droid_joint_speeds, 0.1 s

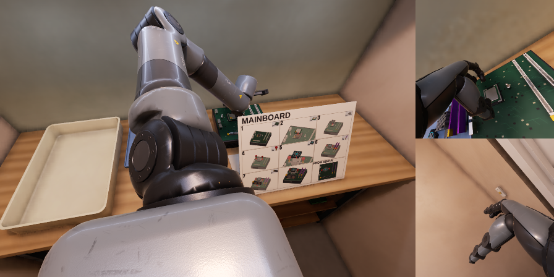R joints -3 30 35 138 -134 53 -93, 513 -296 504, 79 61 -4, 61 -79 8, 96, tips 17 -13 122, 29 106 123, 6 107 125, -18 107 121. L joints -44 99 -5 98 51 -53 124, 309 715 94, 1 -1 -100, 12 -99 1, 28, tips 17 -15 108, 27 -76 109, 6 -43 70, -13 -41 62. Torso joints 745. Head 79 49. Camera 65 76 677, 13 64 -75, 98 -19 0

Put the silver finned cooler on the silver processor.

[0.00, 0.00, 0.00, 0.01, 0.00, 0.00, 0.00, 0.00, 0.000, 0.000, 0.000, 0.000, 0.000, 0.000, 0.000, 0.000, 0.000, 0.000, 0.000, 0.000, -0.08, 0.00, 0.09, 0.00, 0.01, 0.00, -0.02, 0.69, 0.000, 0.000, 0.000, 0.000, 0.000, 0.000, 0.000, 0.000, 0.000, 0.000, 0.000, 0.000, 0.000, 0.00, 0.00]
